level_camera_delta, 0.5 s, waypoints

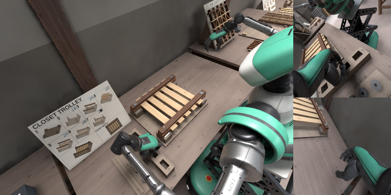R 411 542 918, 0 100 0, -98 0 19, 42, tips 15 18 124, 22 76 126, 4 75 125, -13 76 122, -28 78 110. L -42 661 255, 0 100 -1, -87 -1 -50, 9, tips 17 -29 107, 18 -62 108, 7 -44 65, -10 -42 57, -22 -41 52. Base. Camera 758, -7 73 68, 99 10 0

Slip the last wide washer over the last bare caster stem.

R500500500500500500501t500499500i500501500m500500500l500500500 L556458604502461500496t500498499i500504498m500500500r500501501l500500500 B500500500
